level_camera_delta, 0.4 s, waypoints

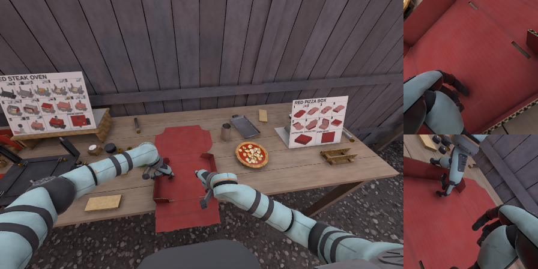R 3 599 302, -5 99 9, -52 -11 85, 42, tips 13 2 98, 13 77 99, 5 36 64. L -192 674 364, -38 92 -11, -88 -39 -27, 41, tips 12 -3 97, 13 -76 98, 5 -37 63. Base. Head -8 44. Camera 696, 0 71 71, 100 0 0

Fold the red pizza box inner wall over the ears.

R500500500500500500539t500488505i505511505m498549542 L499502499500500501501t500500500i500495500m500501500
